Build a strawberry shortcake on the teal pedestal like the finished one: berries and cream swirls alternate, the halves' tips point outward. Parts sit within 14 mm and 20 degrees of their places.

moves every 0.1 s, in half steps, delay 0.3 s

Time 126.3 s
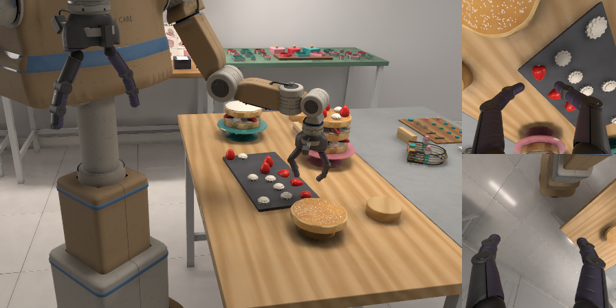C524 R449557418500600500560500580126t500426646i500574647e397481406 L561650550501600506405499533049t500534646i500468646e496583569

hold
hold
L496518499500498500500t500495500i500504500
L496540499500496500500
L498542500i500504500
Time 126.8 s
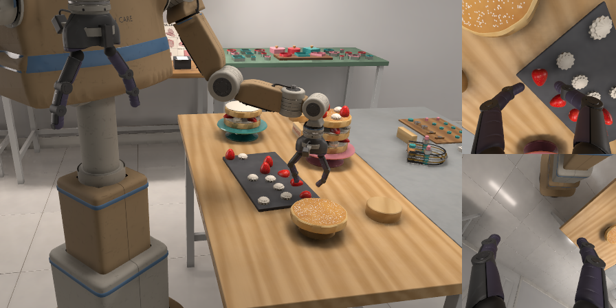C524 R449557418500600500560500580126t500426646i500574647e397481406 L562652551500600500406500533049t500534646i500468646e496583568

L498534502t500495500i500504500
L498518502t500495500i500504500
L496504501498500500500i500504500
Lt500495500i500504500
Lt500496500i500504500
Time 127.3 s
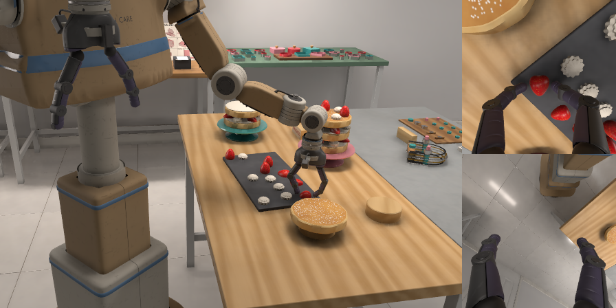C524 R449557418500600500560500580126t500426646i500574647e397481406 L561662551500600500405500531038t500527646i500472646e499582568

L498498500t500496500i500504500
Lt500499500i500502500
Lt500497499i500504499
hold
L498494502t500496499i500505499
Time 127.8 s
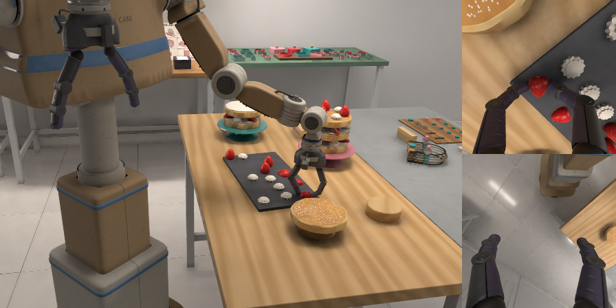C524 R449557418500600500560500580126t500426646i500574647e397481406 L561662551500600500405500531030t500523646i500476647e499581568

L498482502
L496466501
L495450505501498496500
L494438515499496494500
L488426541496492487500
L479420570497488481500
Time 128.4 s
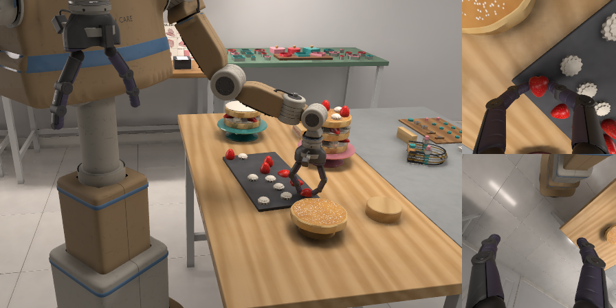C524 R449557418500600500560500580126t500426646i500574647e397481406 L561658551500600500405501531028t500522646i500477646e496583569

L474432591497484477500
L472442607498482471500
L468452615501480470500
L464458618503476468500
L462464618507474469500
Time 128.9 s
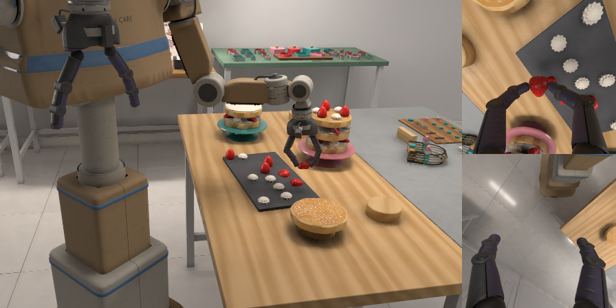C524 R449557418500600500560500580126t500426646i500574647e397481406 L558639567517598498404517521028t500522646i500477646e478591573

L460468615510474471500
L458470617512472475500
L458472615511470481500
L458474617510468489500
L456476617509468495500
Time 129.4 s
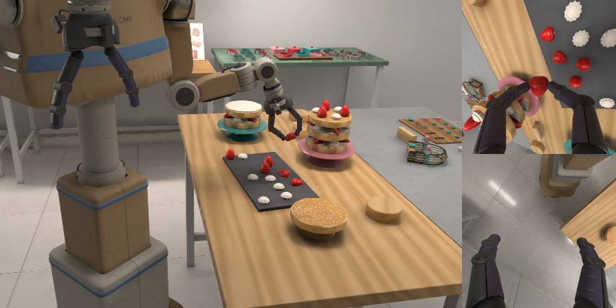C524 R449557418500600500560500580126t500426646i500574647e398481406 L549630595541591507409541503028t500522646i500477646e462593571

L456476619508470503500
L453478622502470510500
L451480620495468517500
L450482618491470521500
L447484619485472522500
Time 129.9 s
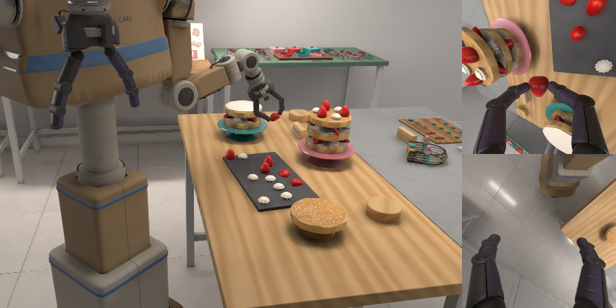C524 R449557418500600500560500580126t500426646i500574647e398481406 L537624629542586528415548480028t500522646i500477646e465593572

L448486617480474523500
L446488615478476523500
L442488617477476521500
L442492613475478518500
L443498609478482515500
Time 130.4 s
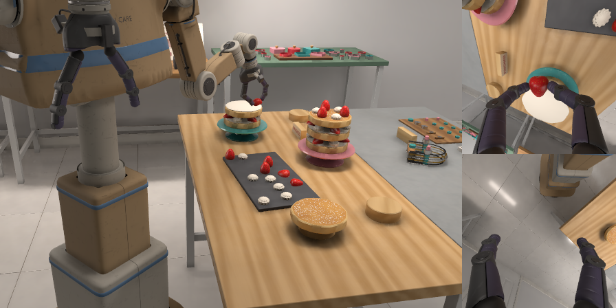C524 R449557418500600500560500580126t500426646i500574647e398481406 L522620661517596523416527453028t500522646i500477646e478587599

L444508601480486511500
L451520586485490508500
L470536552493494505500
L487544520
L493530505
